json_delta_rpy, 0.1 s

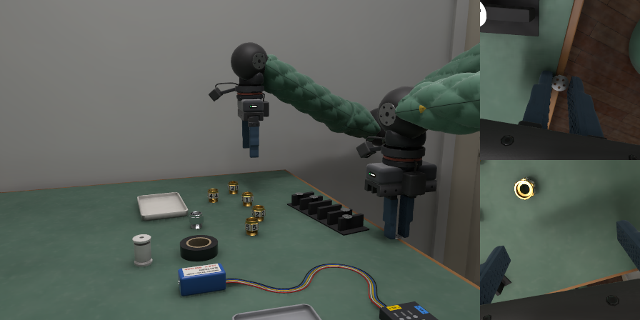R 907 -244 925, 0 0 -100, 0 -100 0, 110. L 698 104 832, 0 0 -100, -99 -14 0, 17. Camera 1060 748 1113, -12 -97 -21, -99 13 -1

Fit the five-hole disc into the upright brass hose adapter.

{"left": {"position": {"x": -0.3, "y": -0.2, "z": -0.7}, "rotation": {"roll": 0.3, "pitch": -1.7, "yaw": 0.0}, "grip": 0.14}}
